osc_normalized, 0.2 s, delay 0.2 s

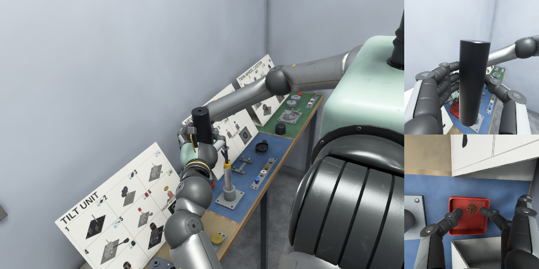R 645 -159 39, 13 21 -97, 98 13 16, 32, tips 0 -26 145, 23 91 139, 0 24 147, -23 94 137. L 477 -30 418, 51 -86 0, -86 -51 0, 42, tips 0 31 144, 23 -28 146, 0 -29 146, -23 -29 146. Base. Camera 71 464 828, 53 -65 -54, -81 -57 -12

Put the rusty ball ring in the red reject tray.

[-0.036, -0.024, 0.241, 0.074, 0.023, -0.038, 0.47, 0.000, 0.000, 0.000, 0.000, 0.009, -0.003, 0.000, 0.000, 0.000, 0.000, 0.013, -0.013, -0.002, 0.000, 0.001, 0.000, 0.000, 0.000, 0.56, 0.000, 0.000, 0.000, 0.000, 0.000, 0.000, 0.000, 0.000, 0.000, 0.000, 0.000, 0.000, 0.000, 0.000, 0.000]
